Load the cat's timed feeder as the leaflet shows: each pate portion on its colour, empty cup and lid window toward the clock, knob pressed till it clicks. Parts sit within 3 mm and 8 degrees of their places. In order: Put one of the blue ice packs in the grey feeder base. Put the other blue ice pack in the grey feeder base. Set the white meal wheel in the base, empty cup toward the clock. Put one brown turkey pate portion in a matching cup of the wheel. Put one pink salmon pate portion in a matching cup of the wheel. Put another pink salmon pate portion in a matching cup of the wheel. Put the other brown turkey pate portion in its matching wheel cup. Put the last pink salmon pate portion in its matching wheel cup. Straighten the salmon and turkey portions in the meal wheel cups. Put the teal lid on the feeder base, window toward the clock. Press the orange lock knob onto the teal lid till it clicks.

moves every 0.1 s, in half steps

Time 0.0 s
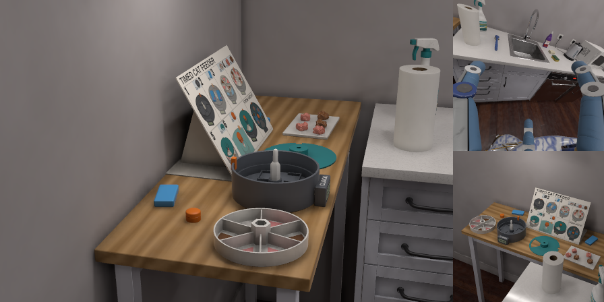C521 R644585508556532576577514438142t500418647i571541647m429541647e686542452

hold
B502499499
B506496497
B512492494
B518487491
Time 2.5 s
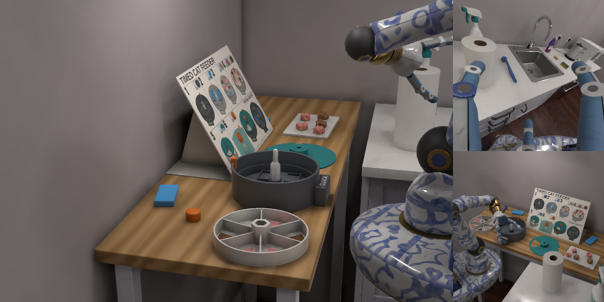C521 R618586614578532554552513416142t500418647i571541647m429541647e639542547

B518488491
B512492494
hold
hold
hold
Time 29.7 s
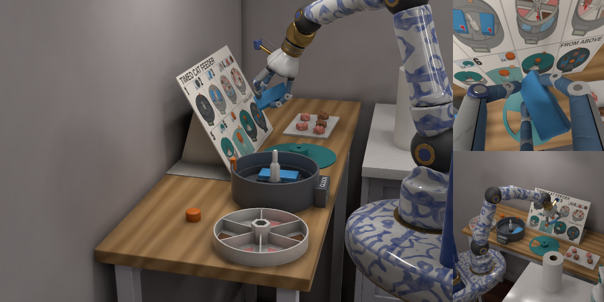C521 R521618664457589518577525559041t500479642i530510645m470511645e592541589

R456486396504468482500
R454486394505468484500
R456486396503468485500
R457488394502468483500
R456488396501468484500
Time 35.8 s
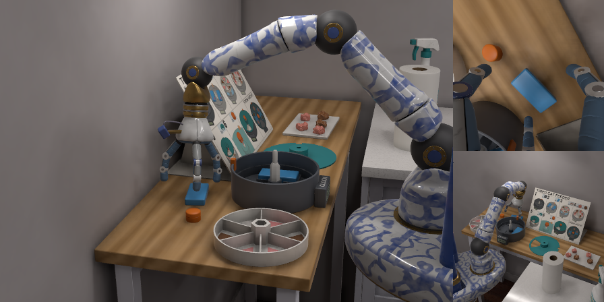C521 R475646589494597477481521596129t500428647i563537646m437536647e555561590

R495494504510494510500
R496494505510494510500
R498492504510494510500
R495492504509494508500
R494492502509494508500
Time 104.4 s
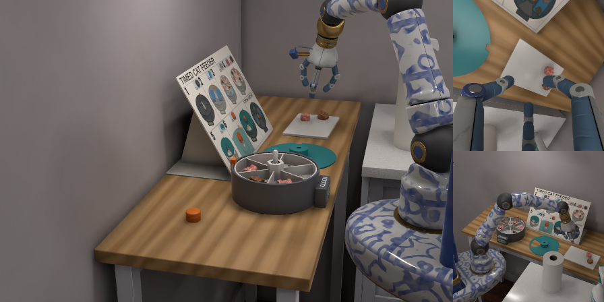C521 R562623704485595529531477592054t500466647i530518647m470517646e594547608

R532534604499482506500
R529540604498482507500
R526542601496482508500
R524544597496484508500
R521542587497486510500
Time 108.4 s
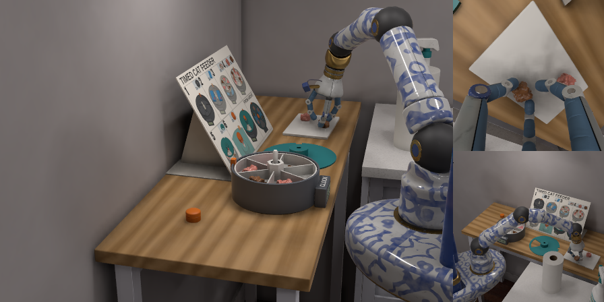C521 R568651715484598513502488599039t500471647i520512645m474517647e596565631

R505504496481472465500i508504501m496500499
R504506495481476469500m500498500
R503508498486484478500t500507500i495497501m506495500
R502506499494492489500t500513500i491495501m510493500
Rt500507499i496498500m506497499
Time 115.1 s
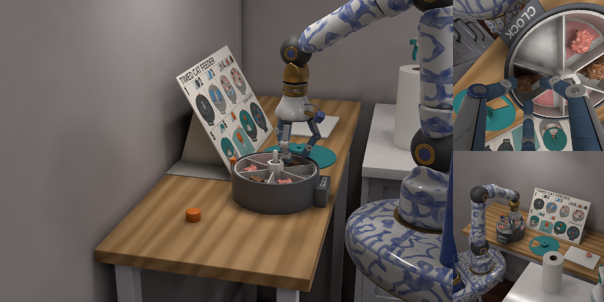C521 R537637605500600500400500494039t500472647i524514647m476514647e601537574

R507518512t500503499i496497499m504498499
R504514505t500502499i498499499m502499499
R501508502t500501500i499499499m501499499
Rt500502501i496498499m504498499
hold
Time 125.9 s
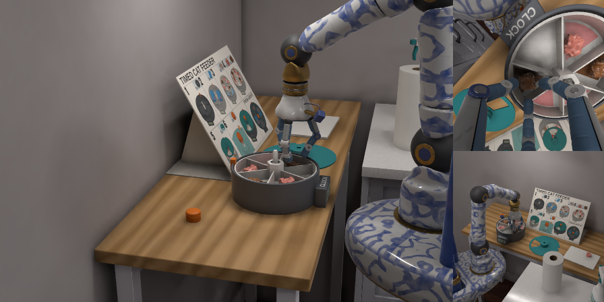C521 R536636604500600499400500494038t500473646i523514647m477513647e602537573

R502522499
R502522499t500504500i496497500
R500516500i497498499m503498499
Rt500502500i497499499m503498499
Rt500501500i499500500m501499500
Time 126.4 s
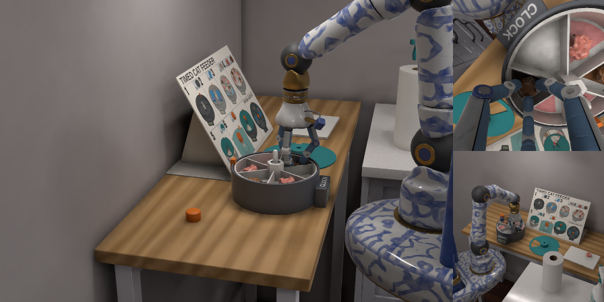C521 R537641604500600499400500494026t500478646i518510646m482510646e600537575

R501500502t500501499i498499499m502499499
Rt500501500i499500500m501500500
Rt500504501i497498501m503498501
Rt500503501
Ri501500500m500501500
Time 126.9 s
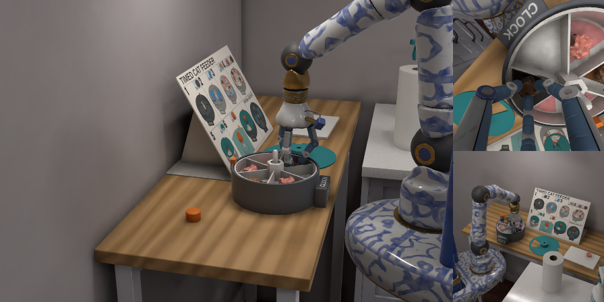C521 R537641604500600499400500494021t500481647i517510647m484509647e600537575

Rt500501499i498499498m502499498
hold
R500502500
hold
hold
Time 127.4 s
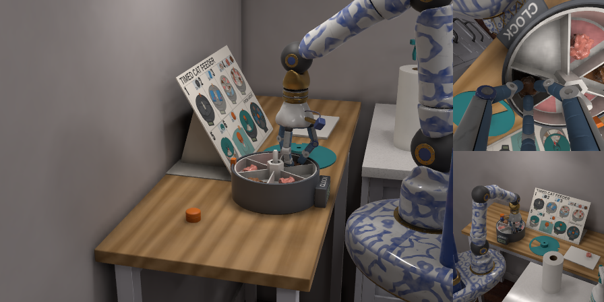C521 R537641604500600499400500494021t500482646i516509646m485508646e600537575

R499502498
R496502495
R495502494
R496502495
R498502497t500500499i499500500m500501500
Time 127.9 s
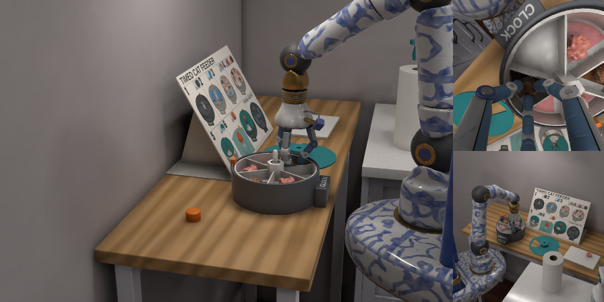C521 R536641603500600500400500494021t500481646i516509646m485508646e600537575

R499500498500500500500t500498500i501501501m498502501
R499498498t500497500i503501501m497503501
R500496500t500496501i504502501m496503501
R500492500m496502500
R500488500t500498500i503502500
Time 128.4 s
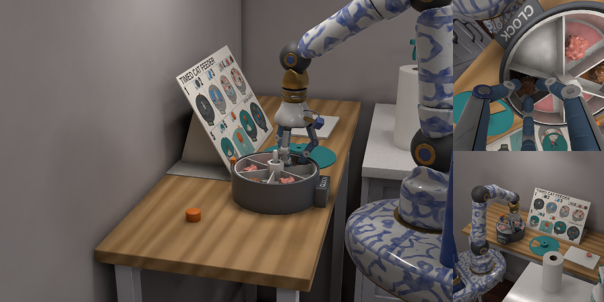C521 R536640603500600500400500494030t500477647i520511647m480511646e600537575

R501484502t500496500i504502500m496502500
R501484504
R502486506
R502492503i501501500m499501500
R501496502
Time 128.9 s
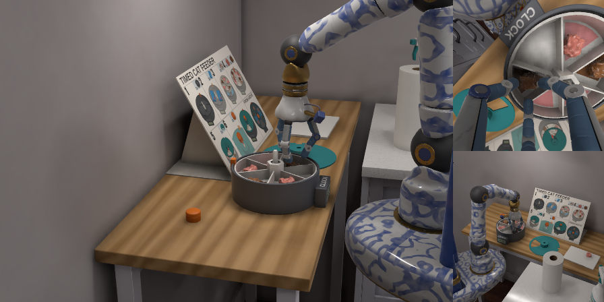C521 R536637604500600500400500494037t500473647i523513647m477513646e601537573

hold
hold
hold
R501482502
R505466506501498502500t500497500i502501500m498501500
R519464528509492508500t500492500i507504500m493504500
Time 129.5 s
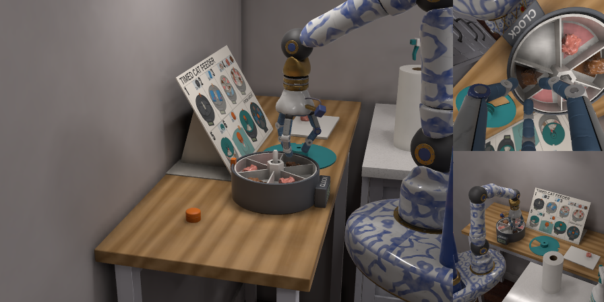C521 R537632605499600500400499493040t500472647i524514647m476514646e603537572

R534476552517486515500
R546486570522480519500
R548494579523476517500
R545500589524474515500
R541502600523474510500
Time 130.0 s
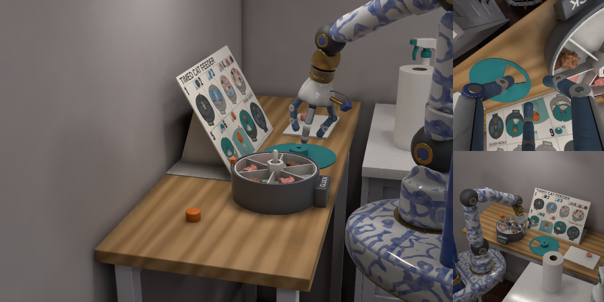C521 R548630625482597517405487472054t500465647i530517647m470517646e612536564

R531500607520472503500
R522502611518472497500
R516502613517474492500
R512502614514474489500
R511502613513474487500
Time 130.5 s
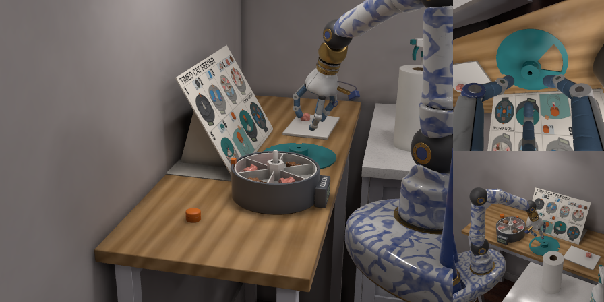C521 R553630654481595524414496448054t500465647i530517647m470517646e606536575

R509502614513472487500
R511502613514472489500
R509502614513474487500e474520575
R509502614513474487500e477524578
R509504614512474486500
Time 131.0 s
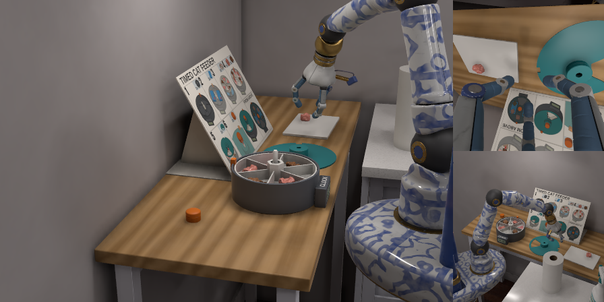C521 R556630683485594530430511430054t500465647i530517647m470517646e598541594

R508504612511476484500
R505506612511478482500
R503508613510478477500
R502508612509480473500
R501510613508484471500
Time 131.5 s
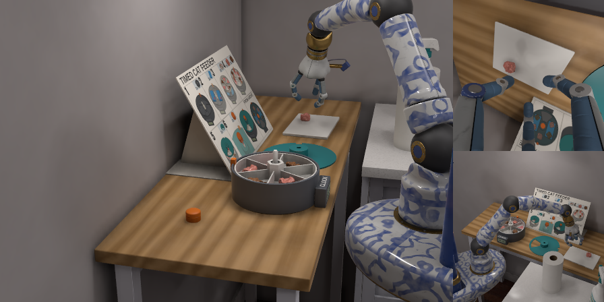C521 R559631712497594534449528419054t500465647i530517647m470517646e591553615

R498512612507486470500
R497514608506486468500
R497518595505488471500
R499524564505494481500
R497528532503498490500
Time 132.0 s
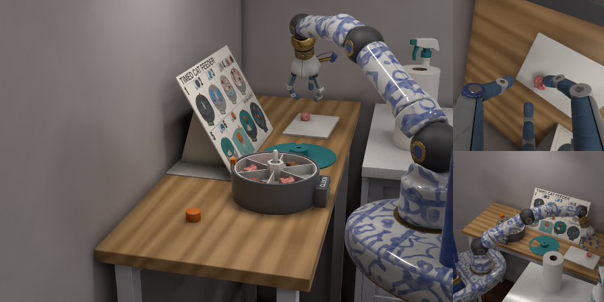C521 R560636734515592537464540415054t500465647i530517647m470517646e581577635

R496518511
R498508504
hold
hold
R499514498
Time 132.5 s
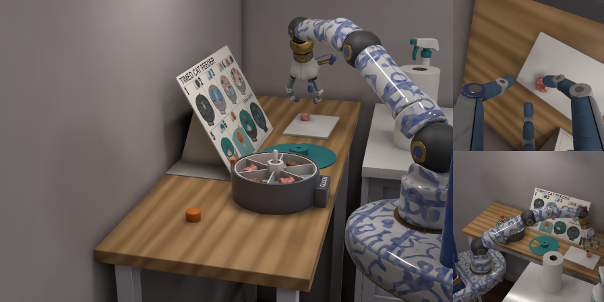C521 R559638735515592537465540415054t500465647i530517647m470517646e580580637

R499532498500498500500
R502548499
R502554499
R500550500
R499538498t500503500i497498500m502499500
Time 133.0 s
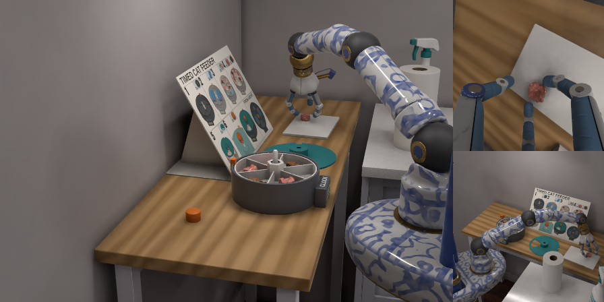C521 R560650735515592537466540415054t500465647i530517647m470517646e580581637

R500522500t500509500i492495500m507496500
Rt500512500i489494500m510494500
R500502500t500502499i497498499m502499499
Rt500505498i493496497m507496498
Rm506497498
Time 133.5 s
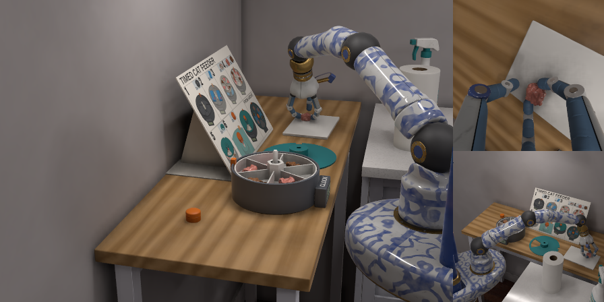C521 R560652735515592537466540415034t500476646i522512646m477513646e580581637

hold
hold
hold
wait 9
R501490492
R504482479
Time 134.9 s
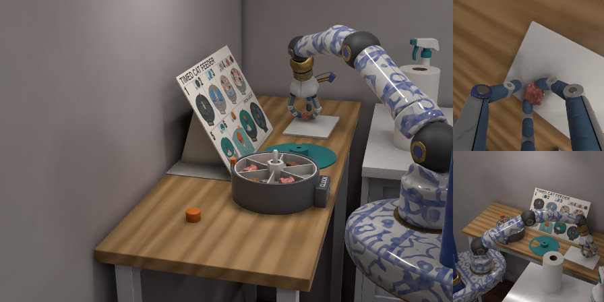C521 R560651734515592537466540415031t500478645i522511646m478511646e580581637

R509484456
R515494433
R517498424500500500500
R516500425
R512508446t500497501i498501500m502501500
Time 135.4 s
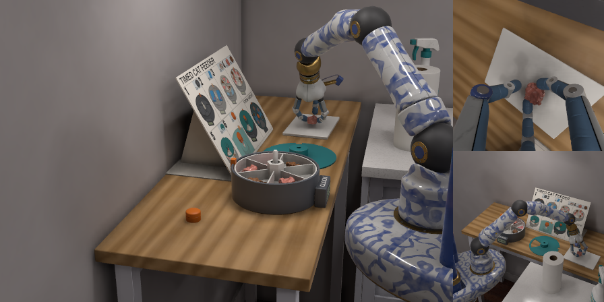C521 R563650717515591538466541415031t500478645i522511646m478511646e582564625

R509514468t500491501i504504500m496504500
R503510488t500488502i508506501m493506501
R499500496498500501500t500496501i503503501m498502501
R499496498488508507500t500499500i502501500m499501500
R502496499477516515500
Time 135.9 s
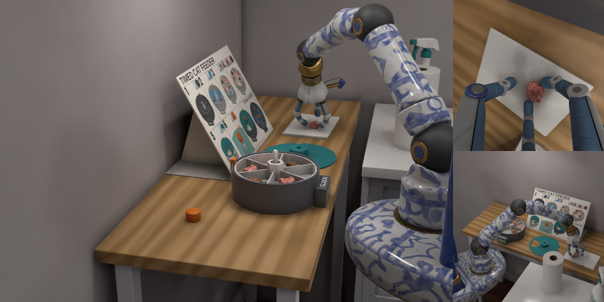C521 R563651714513594532461535415045t500470646i527515646m473515647e583562623

R502500499466522521500
R502502496461526522500
R499506496462526519500
R499508496467522515500t500502500i498499500m502499500
R500506497480512510500t500508500i493497500m507496500
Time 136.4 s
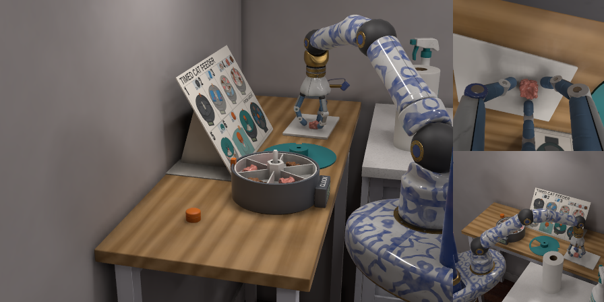C521 R563652712500600502441501419043t500471646i526515646m474515646e588573635

R502504499492504503500t500511500i490495500m510494500
R500502500t500503500i498499500m502499500
Rt500502499i496498498m504498498
Ri498499499
Rt500503499i496497499m504497499
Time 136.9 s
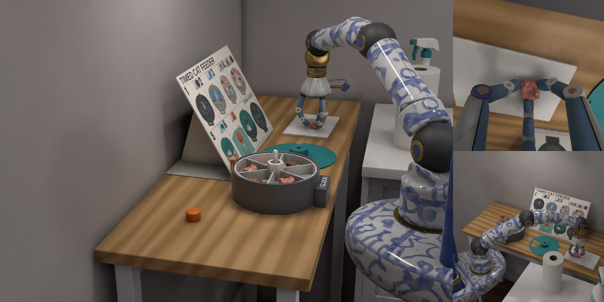C521 R563652712500600500440500420030t500477646i520512646m480512646e589575637

R500496500
R500480500
R498462494501500502500i497498499
R490444470510500507500
R479436443521498511500m503499499
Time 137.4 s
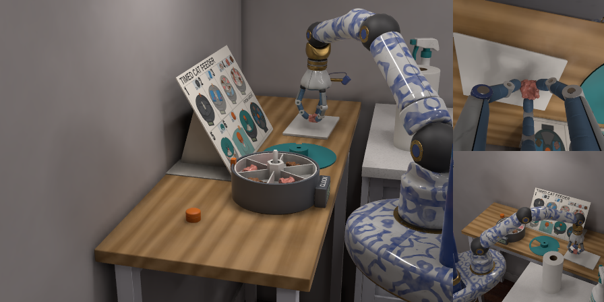C521 R561644709497600505440502420029t500477646i520511646m480511646e590569633

R471434419528496514500
R467442407528496514500t500503499i496498498m504498498
R465452398523496513500t500504499
R463464395516494511500i495498498m505498498
R460478395508494507500
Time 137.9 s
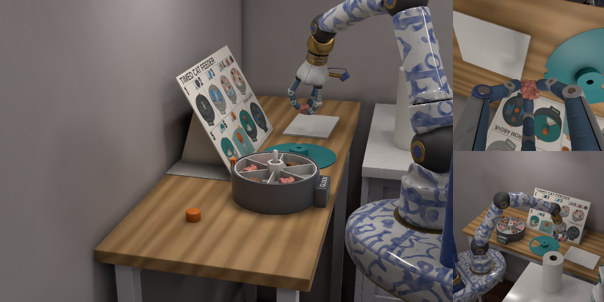C521 R552632685485595526443513419029t500478646i519511646m481511646e596545604

R459488393499494506500
R459492393496494505500
R459492393494494505500
R459494393494494505500
R459494393494492505500
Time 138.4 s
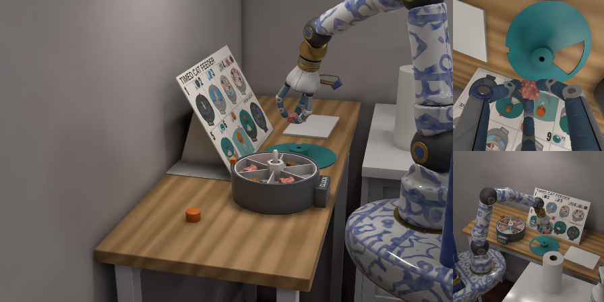C521 R541630657480595524446509416029t500478646i519511646m481511646e600539586

R459494393494492505500
R457494394492494503500
R457494394492494499500
R457494394489494496500
R457496394485494487500
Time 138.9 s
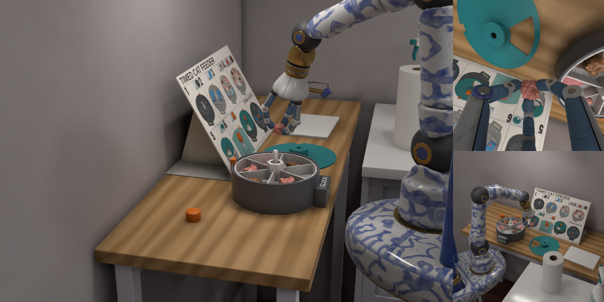C521 R529628629479596516451504413029t500478646i519511646m481511646e603537575

R456498400481494479500
R459500410478494474500
R465502421478496474500
R476510445484498479500
R485516471490498487500
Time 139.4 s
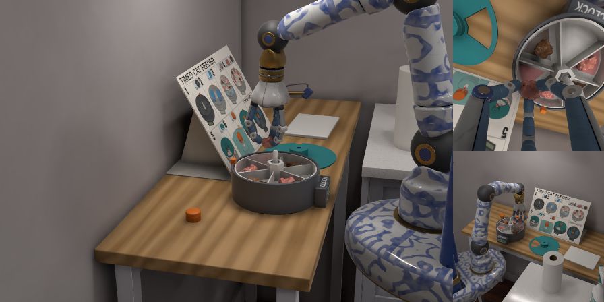C521 R521629610498600501455500411029t500478646i519511646m481511646e594539580

R493512488t500502499i496498499m503498499
Ri497498499
R500500500498500501500
Rm503498499
hold
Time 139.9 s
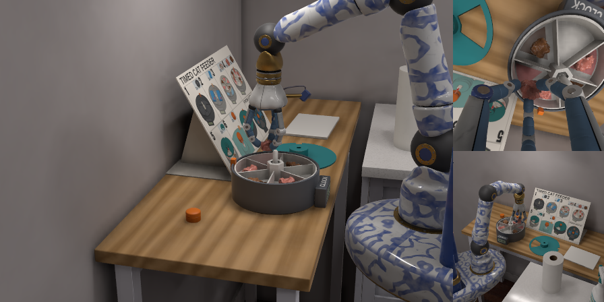C521 R521631609499600499455499411029t500478646i520511646m481511646e592539582

R500502500
R500514500
R500528500499500498500
R500538500
R500538500
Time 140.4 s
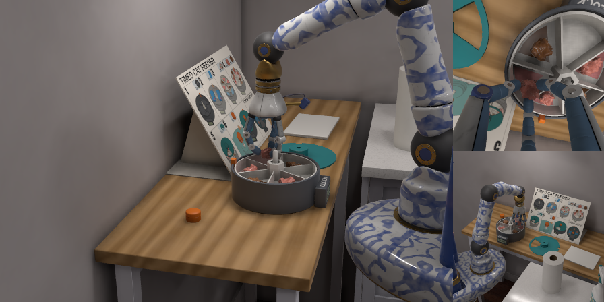C521 R521637609500600499455499411029t500478646i520511646m481511646e590540584

R500532500
R502524499i497499499m502499499
R500514500t500501500i499500500m501500500
Rt500499500i501500500m499500500
R500502500t500498500i501500500m499501500
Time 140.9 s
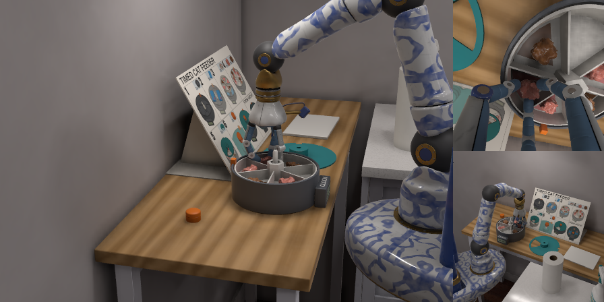C521 R521641609500600499455499411031t500477646i520512646m480512646e588541585

Ri501501500m499501500
R500498500
R500496500t500498500i502501500m498501500
R500492500t500498500i502501500m498501500
R500488500t500497500i503501500m497501500
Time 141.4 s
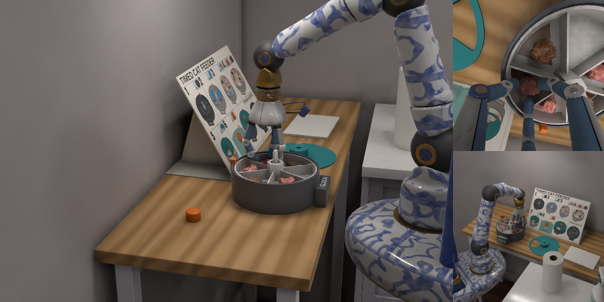C521 R521640609500600499455499411036t500474646i522513646m478513646e589541585

R500486500t500497500i503501500m497501500
R500484500i502501500m498501500
R500484500
R500486500
hold
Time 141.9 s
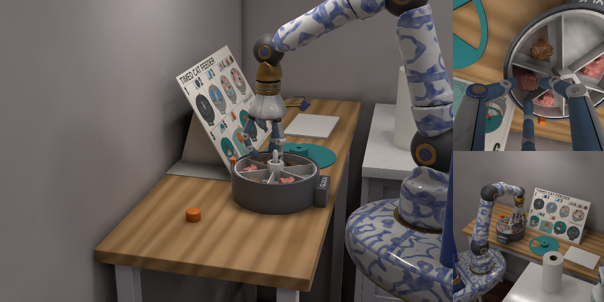C521 R521637608500600499455499411041t500471646i525514646m475514646e590540584

hold
hold
R502512499500498500500t500504500i496498500m504498500
R502522499
R500522500t500504500i496498500m504498500
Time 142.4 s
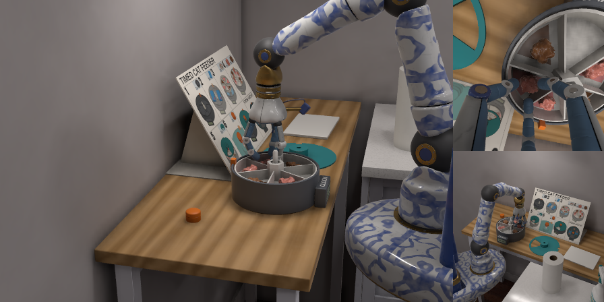C521 R521639608500600499456499410034t500475646i522512646m478512646e589540584

R500516500i499499500m501500500
Ri498499499m503498499
Rt500501500i499499500m502499500
R500500500499500498500i498499499m502499499
Rt500501500i498499500
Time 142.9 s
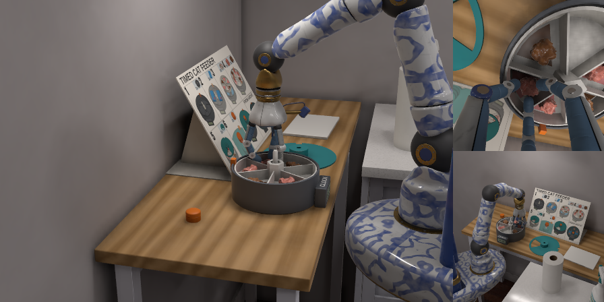C521 R521641608500600498456499410029t500477646i519511646m481511646e588541585

Rt500504501i497498501m503498501
R500500500t500504500
Rt500505500i496498500
Rt500502499i497499499m502499499
Rm502499498
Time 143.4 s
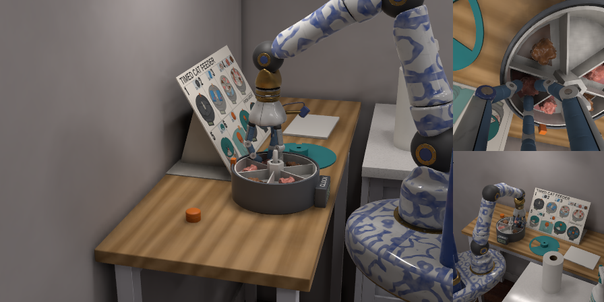C521 R521641608500600498456499410023t500480647i517510647m483510647e588541585

hold
hold
Rt500502500i498498499m502499500
hold
hold
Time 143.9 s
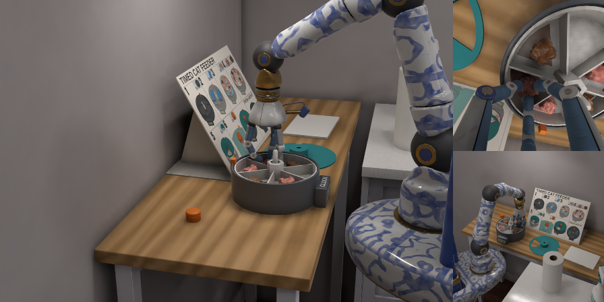C521 R521641608500600498456499410021t500481647i516509646m484509646e588541585

R498502501503500500500i497499499
R500502503t500502499m502499499
R500502503
R499502506i498499499
Rt500500501i499500500m500499500
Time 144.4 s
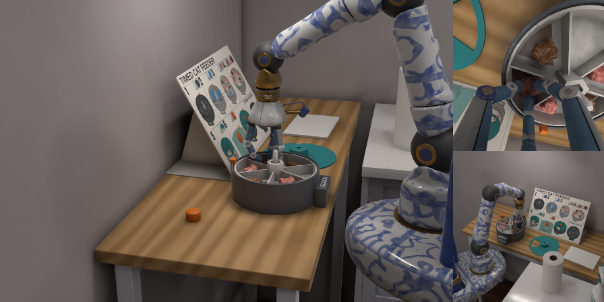C521 R521641609500600499456500410021t500482646i517509646m484510646e588541585

R500500503t500499500i501500500m499500500
Rt500498500i501501500
Rt500497500i502501500m498501500
R500500500t500497500i502501500m497502500
Ri502501500
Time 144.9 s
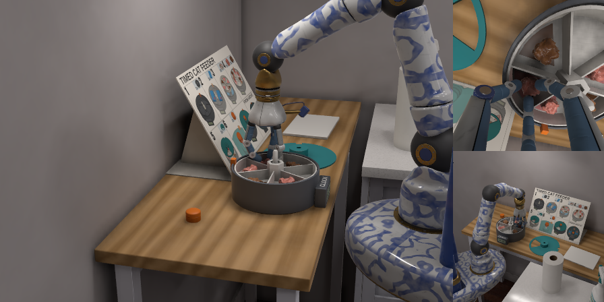C521 R521641609500600499456500410026t500479646i519510646m482510646e588541585

hold
Rt500499500
R500498500
R500496500t500497500i502502500m498501500
R500492500
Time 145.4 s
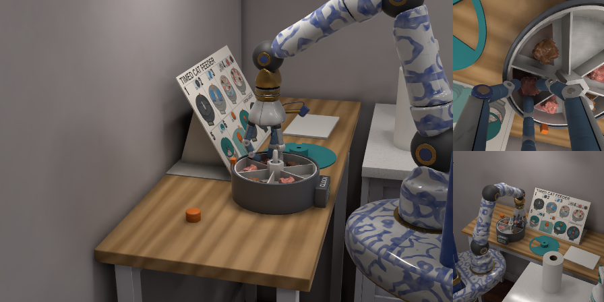C521 R521641609500600499456500410031t500476646i520511646m480512646e588541585

R500488500t500497500i503502500m497502500
R500484500t500497500i503502500m497502500
R500482497
R500484497
R500488497
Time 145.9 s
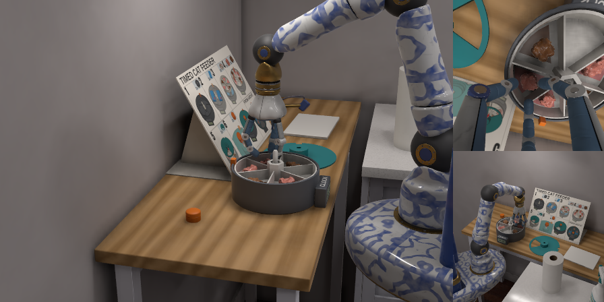C521 R521637609500600500456500410038t500473646i523514646m477514646e590540584

hold
hold
hold
R502486499
R500470497t500497500i503502500m497502500
R498450494500504500500t500491500i508504500m492504500
